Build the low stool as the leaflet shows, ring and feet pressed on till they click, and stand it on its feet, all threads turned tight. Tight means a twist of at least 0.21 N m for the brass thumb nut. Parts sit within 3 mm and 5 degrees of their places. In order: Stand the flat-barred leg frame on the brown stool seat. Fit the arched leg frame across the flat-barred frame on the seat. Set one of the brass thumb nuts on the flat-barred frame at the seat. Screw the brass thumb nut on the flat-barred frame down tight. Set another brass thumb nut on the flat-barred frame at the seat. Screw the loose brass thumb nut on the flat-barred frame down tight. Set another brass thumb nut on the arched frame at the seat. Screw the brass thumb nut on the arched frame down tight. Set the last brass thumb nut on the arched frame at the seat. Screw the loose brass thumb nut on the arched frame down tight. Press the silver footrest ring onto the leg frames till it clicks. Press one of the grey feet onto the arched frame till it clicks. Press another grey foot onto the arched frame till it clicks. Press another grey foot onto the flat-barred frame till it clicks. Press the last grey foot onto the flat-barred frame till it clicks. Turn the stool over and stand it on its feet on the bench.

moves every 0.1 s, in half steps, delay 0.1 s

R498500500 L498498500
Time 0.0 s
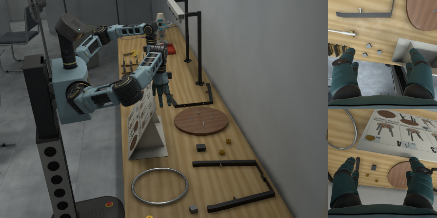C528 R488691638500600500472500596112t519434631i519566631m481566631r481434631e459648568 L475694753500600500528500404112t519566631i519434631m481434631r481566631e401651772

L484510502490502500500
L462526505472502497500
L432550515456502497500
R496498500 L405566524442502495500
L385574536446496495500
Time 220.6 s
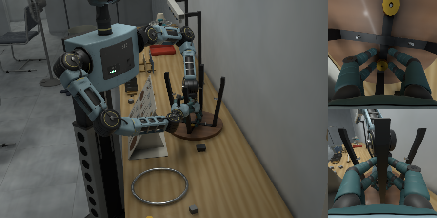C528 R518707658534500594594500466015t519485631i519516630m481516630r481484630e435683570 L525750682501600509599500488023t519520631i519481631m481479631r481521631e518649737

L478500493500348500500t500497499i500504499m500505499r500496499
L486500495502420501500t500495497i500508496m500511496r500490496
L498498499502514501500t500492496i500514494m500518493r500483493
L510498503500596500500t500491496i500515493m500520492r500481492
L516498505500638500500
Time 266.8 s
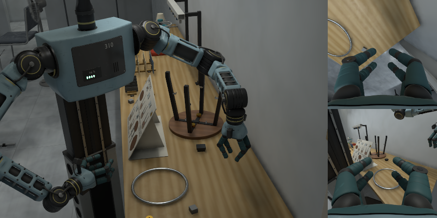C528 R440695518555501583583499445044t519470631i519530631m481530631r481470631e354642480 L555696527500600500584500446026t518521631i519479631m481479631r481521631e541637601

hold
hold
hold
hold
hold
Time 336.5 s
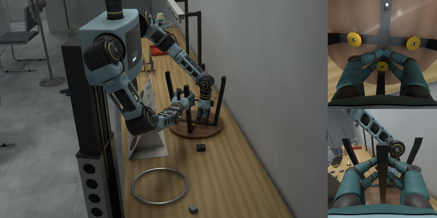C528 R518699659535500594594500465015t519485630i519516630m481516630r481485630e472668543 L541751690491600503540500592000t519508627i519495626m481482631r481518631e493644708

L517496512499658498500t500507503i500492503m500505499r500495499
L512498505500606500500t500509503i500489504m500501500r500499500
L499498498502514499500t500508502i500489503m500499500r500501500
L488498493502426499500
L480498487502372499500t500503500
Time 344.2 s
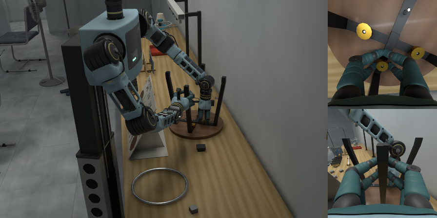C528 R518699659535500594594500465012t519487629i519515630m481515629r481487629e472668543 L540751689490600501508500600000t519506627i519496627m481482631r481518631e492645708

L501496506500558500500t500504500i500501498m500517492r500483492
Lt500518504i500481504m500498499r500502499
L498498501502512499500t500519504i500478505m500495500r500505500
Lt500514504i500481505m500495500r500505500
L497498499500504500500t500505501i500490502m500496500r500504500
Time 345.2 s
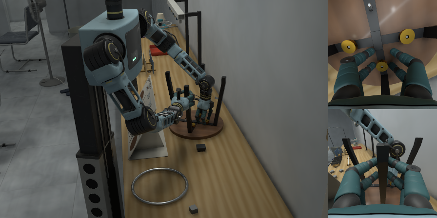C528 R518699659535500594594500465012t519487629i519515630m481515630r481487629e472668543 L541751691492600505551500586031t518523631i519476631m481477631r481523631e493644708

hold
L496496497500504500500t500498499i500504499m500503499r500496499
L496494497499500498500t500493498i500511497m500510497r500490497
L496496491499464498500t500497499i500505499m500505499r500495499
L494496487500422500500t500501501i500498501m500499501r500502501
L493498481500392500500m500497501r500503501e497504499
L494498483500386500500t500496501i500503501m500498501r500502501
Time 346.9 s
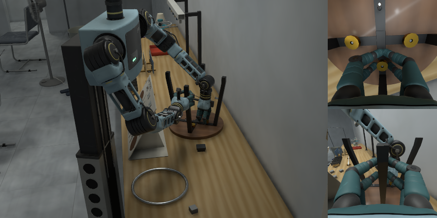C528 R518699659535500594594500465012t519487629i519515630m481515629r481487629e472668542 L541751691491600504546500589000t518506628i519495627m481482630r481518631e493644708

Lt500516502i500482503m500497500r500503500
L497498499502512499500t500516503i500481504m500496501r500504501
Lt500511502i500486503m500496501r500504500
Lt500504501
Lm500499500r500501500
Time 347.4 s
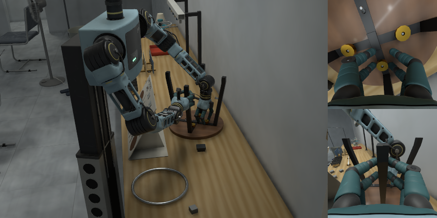C528 R518699659535500594594500465012t519487629i519515630m481515629r481487629e472668543 L541751691492600506562500579029t518523631i519478631m481478631r481522631e493643708

Lt500499500i500499500
Rt500534476i500450449r500548449 L497498499500502500500i500501500
Li500501500
hold
L499496498499502498500
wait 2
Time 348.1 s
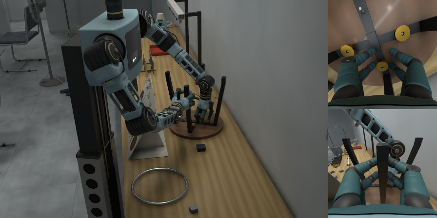C528 R518699659535500594594500465012t519487629i519515630m481515629r481487629e472668543 L541751691492600506563500578028t518522631i519478631m481477631r481523631e493643708

hold
L497498499501504502500m500501500r500499500
L496500497501498502500
L494500492501462502500
L491498487500416500500
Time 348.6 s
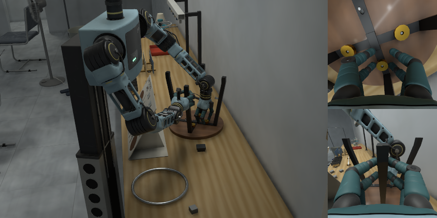C528 R518699659535500594594500465012t519487629i519515630m481515629r481487629e472668543 L541751691492600506563500578028t518522631i519478631m481478631r481522631e493643708

L491498482500382500500
L493498481500376500500t500494500i500506500m500506500r500494500
L495498485500408500500t500495498i500507498m500507498r500493498
Lt500481493i500528488m500528488r500472488
L496498495500482500500t500470482i500543469m500545468r500454468
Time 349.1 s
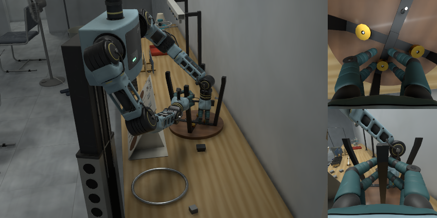C528 R518699659535500594594500465012t519487629i519515630m481515629r481487629e472668542 L540751689490600500499500600018t518517630i519483630m481480631r481520631e492645708

L497498499500504500500t500465474i500546454m500552449r500447449
L498496505500544500500t500476481i500533467m500550453r500448452
L496496511500586500500t500481487i500527477m500546463r500452462
L494496514500618500500t500486491i500520484m500540472r500459471
L495498516500628500500t500490493i500516488m500536477r500464476
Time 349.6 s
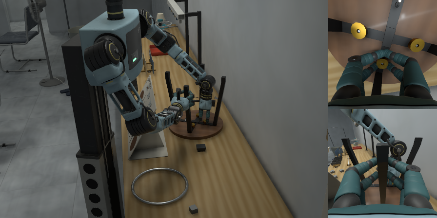C528 R518699659535500594594500465012t519486629i519515630m481515629r481486629e472668542 L542751689491600501520501598000t518507625i519498623m481484630r481516630e492645708

L495498513502600499500t500496497i500507494m500528485r500472484
L493498512503562501500t500509503i500490504m500508497r500492497
Rt500533478i500450448m500451448r500547450 Lt500518506i500477508m500484505r500517506
Lt500517506i500476508m500482505r500518506
Lt500511503i500483505m500483505r500517505
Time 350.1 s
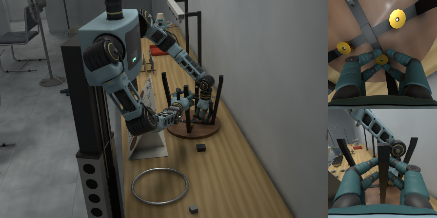C528 R518699659534500594594500466012t519487628i519515630m481516630r481487629e473668542 L541751691493600506566500575017t518519630i519486628m481488628r481511628e493643708

Lt500503501m500488503r500509502
L499498498500502500500i500498500m500496501r500503500
Lt500499500i500501500m500500499
L499498498500504500500t500498500m500502499
hold
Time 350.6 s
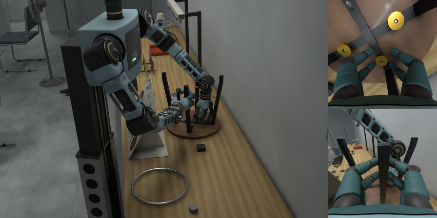C528 R518699659534500594594500466012t519487628i519515630m481516630r481487629e473668542 L541751692493600506568500574034t518525631i519475631m481476631r481523631e493643708

L499498498500504500500m500501500
L499498498500504500500t500499500
Li500501500
Lt500499500
hold
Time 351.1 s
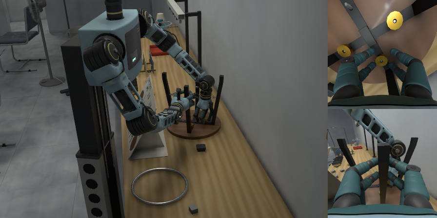C528 R518699659534500594594500466012t519487628i519515630m481516630r481487629e473668542 L541751692493600507570500572030t518523631i519477631m481477631r481523631e493643708

hold
Lt500503500i500498500m500497500r500503500
hold
Lr500502500
Lm500499500
L497494499
L497486499
L497478499
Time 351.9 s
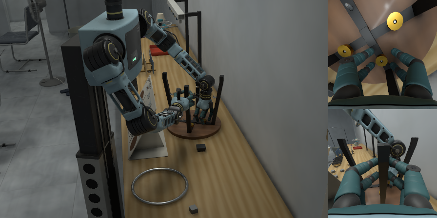C528 R518699659534500594594500466012t518487628i519515630m481516630r481487629e473668542 L541750692493600507570500572035t518526631i519475631m481474631r481525631e493643708

L497470499
Rt500533479i500450447m500451447r500547451 L499472498
L499480498
hold
hold
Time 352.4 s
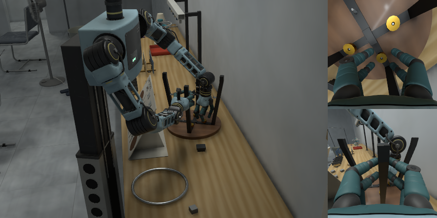C528 R518699659534500594594500466012t518487629i519515630m481515630r481487629e473668542 L541746692493600507570500572035t518526631i519475631m481474631r481525631e493640711

hold
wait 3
L493498499500484500500
L488498499500466500500
L484498499502448499500
L481500498502438499500
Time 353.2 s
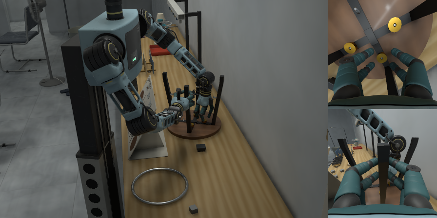C528 R518699659534500594594500466012t518487629i519515630m481515630r481487629e473668542 L541746692492600506565500576035t518526631i519475631m481474631r481525631e492640711

L481504498502436499500
L484508499500442500500
L488514499500460500500
L493518499
L495520498
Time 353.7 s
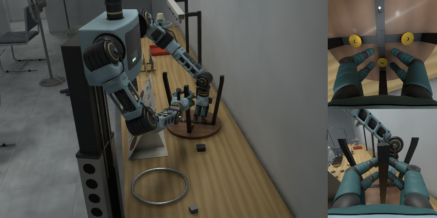C528 R518699659534500594594500466012t518487629i519515630m481515630r481487629e473668542 L538747692491600503530500595035t518526631i519475631m481474631r481525631e491641711

L496518497
L497512499
hold
Rt500532480i500450446m500451446r500547452
hold
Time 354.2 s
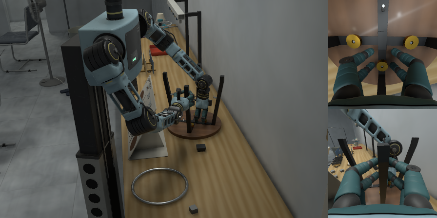C528 R518699659534500594594500466012t518487629i519515630m481515630r481487629e473668542 L538750692490599503527500596035t518526631i519475631m481474631r481525631e491643710

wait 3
L499500498499502498500t500496499i500505499m500506499r500495499
L501500497499498498500t500483495i500523492m500524492r500476492
L499500494499470498500t500494498i500508498m500509498r500491498
L498498487500442500500t500485494i500522491m500523490r500477490
L497498490500444500500t500479489i500530481m500539476r500462476
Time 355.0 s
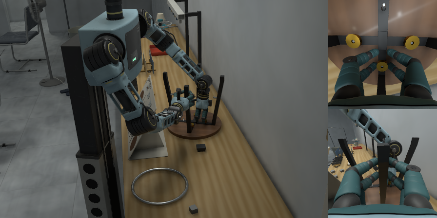C528 R518699659534500594594500466012t518487629i519515630m481515630r481487629e473668542 L538751691491600502524500597011t518515628i519488627m481481630r481519630e491643710

Lt500468478i500542462m500551454r500450455
Lt500475482i500533468m500550453r500450454
L504498500499504498500t500480486i500526476m500546461r500455462
L507498505499544498500t500485491i500519484m500541470r500460471
L510496511499584498500t500491494i500513490m500535478r500466479
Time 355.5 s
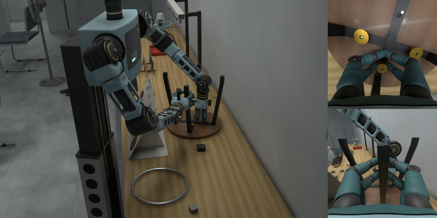C528 R518699659534500594594500466012t518487629i519515630m481515630r481487629e473668542 L537751690490600500501500600000t518508625i519499622m481483629r481516629e490644710

L513496514501618497500t500496498i500505496m500528485r500473486
L516496514501626497500t500500499i500501498m500524488r500478489
L513496509501598497500t500504502i500495502m500518493r500484494
L513496503499560498500t500511505i500484506m500502500r500499500
Lt500516506i500477508m500492503r500509503
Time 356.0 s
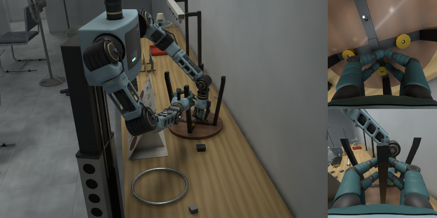C528 R518699659535500594594500465012t518487629i519515630m481515630r481487629e472668542 L538751694492600506562500579000t518510625i519497622m481487628r481513628e491642710

L506496495499514498500m500490503r500510503
Lt500507502i500488504m500490503r500510503
L499498498500506500500t500501500i500496502m500494501r500505501
L497498499500504500500m500498500r500501500
L497498499500504500500i500501500m500501499
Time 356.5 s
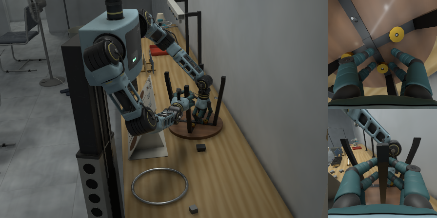C528 R518699659535500594594500465012t518487629i519515630m481515630r481487629e472668542 L539751693494600506572500570034t518525631i519475631m481477632r481523632e492642710

Lt500499500
Lt500499500m500501500
Li500501500
Lt500499500i500501500
Ri500451445 Lt500499500i500502500
hold
Lt500502500i500498500m500497500r500502500
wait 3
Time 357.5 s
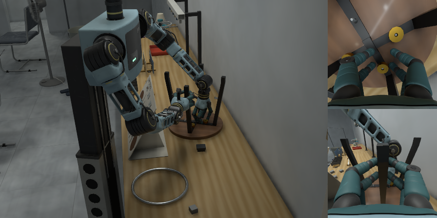C528 R518699659535500594594500465012t518487629i519515630m481515630r481487629e472668542 L539751693494600506573500569033t518525631i519475631m481475631r481525631e492642710

L497494499
L497488499
L497478499
L497470499
L497470499
hold
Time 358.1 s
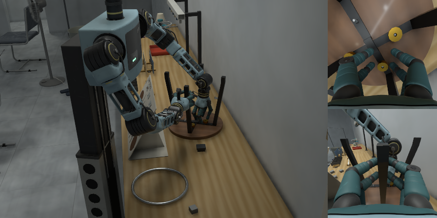C528 R518699659535500594594500465012t518487629i519515630m481515630r481487629e472668542 L539749693494600506573500569035t518525631i519475631m481474631r481525631e491640711

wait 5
L497498499
hold
hold
L498498496500484500500
L498498492500468500500
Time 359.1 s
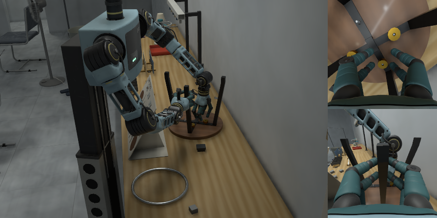C528 R518699659535500594594500465012t518487629i519515630m481515630r481487629e472668542 L539746693494600506573500569035t518525631i519475631m481474631r481525631e491639712

L498500487500448500500
L499500485502438499500
L500504487503438501500
L501506488501444502500
L498514492500462500500e507512488
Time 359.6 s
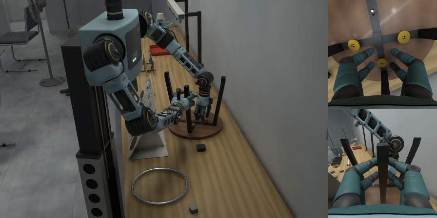C528 R518699659535500594594500465012t518487629i519515630m481515630r481487629e472668542 L540746691492600505548500588035t518525631i519475631m481474631r481525631e491640711

L499518494
L498520496
L496518497
hold
L497504499
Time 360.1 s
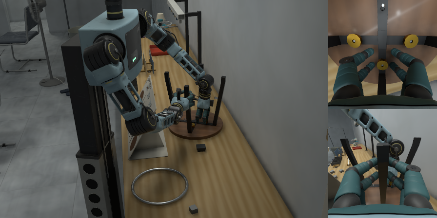C528 R518699659535500594594500465012t518487629i519515630m481515630r481487629e472668542 L540750690491600503532500595035t518525631i519475631m481474631r481525631e492643709

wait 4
Rt500532481i500451444m500451445r500547453
hold
hold
L498500501500502500500t500497499i500505499m500506498r500494498
L498500501500500500500t500486495i500521493m500522492r500477492
L497500495500470500500t500495499i500508498m500508498r500491498
L497500490500440500500t500486496i500521492m500521492r500479492
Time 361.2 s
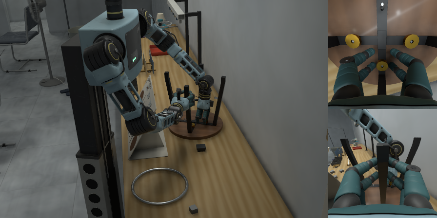C528 R518699659535500594594501465012t518486629i519515630m481515629r481487629e472668542 L540751690491600503533500594025t518521630i519480630m481480630r481519630e492643709

L496498491500442500500t500479490i500530482m500538478r500463477
Lt500467478i500542462m500551456r500450455
L494498496500488500500i500533468m500551453r500450452
L491498500500506500500t500480486i500526477m500546461r500453461
L492498506500544500500t501486490i500519485m500541470r500458469
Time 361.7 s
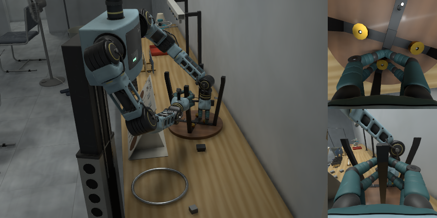C528 R518699659535500594594501465012t518486629i519515630m481515629r481487629e472668542 L541751689491600500506500600000t518508625i519500622m481483629r481517629e492644708

L495498512501586502500t501491494i500512491m500535478r500464477
L496498515501618502500t500497498i500504497m500528485r500471485
L499498516503626501500t500499500i500500499m500524489r500476488
L498498514501598502500t500504502i500494502m500517493r500483493
L493498512503560501500t500511504i500484506m500503499r500498499
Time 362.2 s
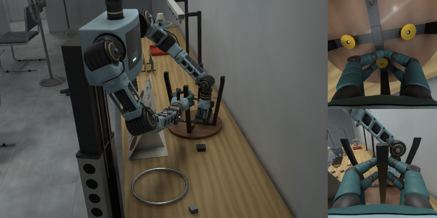C528 R518699659534500594594501466012t518486629i519514630m481515629r481486629e472668543 L542751691492600505555500584000t519510625i519498622m481485629r481514629e493643708

Lt500516505i500477508m500493502r500508502
Lt500512504m500492502r500510503
L494500505500506500500i500489504m500493502r500510503
L500500500500504500500t500501501
Lm500499500r500502500
